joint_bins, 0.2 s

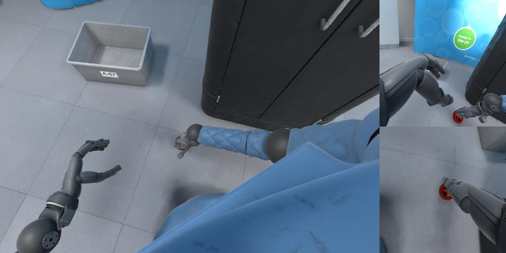R joints 38 10 -47 55 13 -49 29, 455 -140 119, -48 -9 -87, 86 16 -49, 29, tips 58 103 74, 33 142 97, 6 154 100, -22 144 97. L joints 9 38 -25 119 45 -16 36, 499 112 441, 10 -80 -58, -99 -1 -15, 62, tips 17 -7 123, 27 -86 125, 6 -86 125, -16 -87 121. Torso joints 9. Head -30 69. Camera 289 -28 969, 31 -18 -93, -50 -87 0

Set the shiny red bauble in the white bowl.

119 133 128 142 123 124 133 75 128 128 128 128 128 128 128 128 128 128 128 128 128 128 128 128 128 128 128 165 128 128 128 128 128 128 128 128 128 128 128 128 128 128 128
